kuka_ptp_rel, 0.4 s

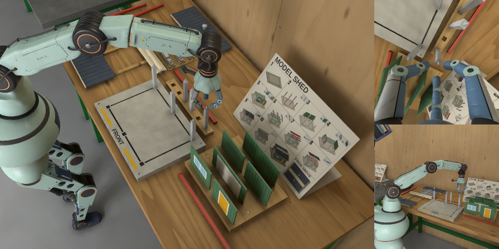R joints 33 51 43 4 80 -37, 559 -356 166, 0 0 -100, 100 6 0, 32, tips 0 -24 146, 21 12 147, -21 12 147. Torso joints 285. Base. Camera 107 -1098 1218, 27 53 -81, 89 -45 0

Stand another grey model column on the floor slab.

PTP_REL {A1 -0.25, A2 0.87, A3 -0.39, A4 -0.04, A5 -0.48, A6 0.22}
GRIP(32.2)
